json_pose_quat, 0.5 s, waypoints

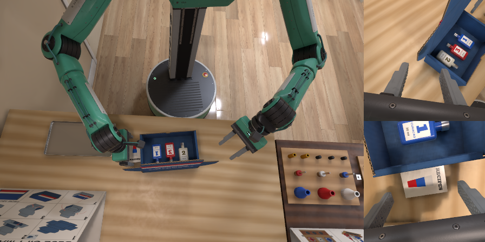R 628 -339 924, 0 21 -98, 100 -3 0, 104. L 695 14 1077, 30 -57 -76, -88 -47 1, 50. Base. Camera 821 -217 1791, -32 11 -94, 13 99 7
{"right": {"position": [0.628, -0.339, 0.924], "rotation": [0.073, -0.714, -0.693, -0.073], "gripper": 0.104}, "left": {"position": [0.695, 0.014, 1.077], "rotation": [0.180, 0.805, -0.484, 0.292], "gripper": 0.050}, "base": [0.000, 0.000, 0.000]}

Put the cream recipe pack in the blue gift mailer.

{"right": {"position": [0.629, -0.329, 0.876], "rotation": [0.073, -0.715, -0.691, -0.073]}}
